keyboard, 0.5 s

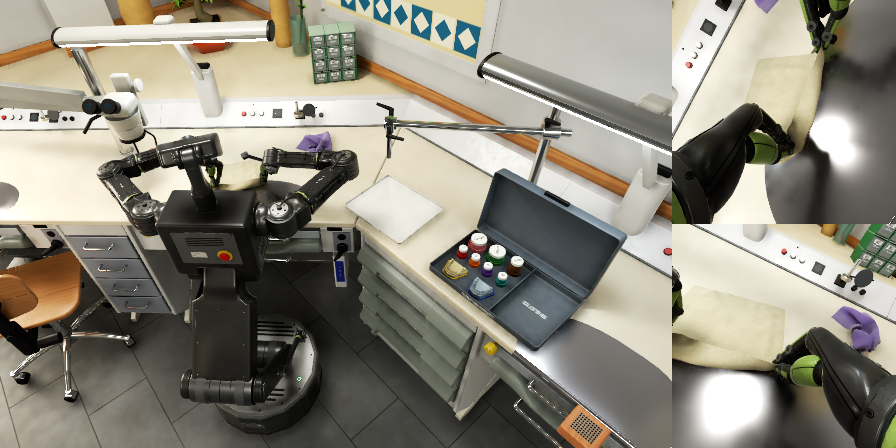R -379 1191 1450, -33 95 0, 1 0 100, 0, tips 18 49 123, 26 54 127, 5 38 119, -10 43 56, -22 42 51. L -574 1181 1425, -13 96 -23, -49 -26 -83, 0, tips 15 -40 125, 22 -45 124, 6 -51 127, -10 -43 56, -22 -42 51. Base. Camera 1235, -4 71 70, 100 6 0

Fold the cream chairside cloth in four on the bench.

R> a11 r32 w21 k1 q6 j2 L> a12 r27 w6 i4 q6 l2
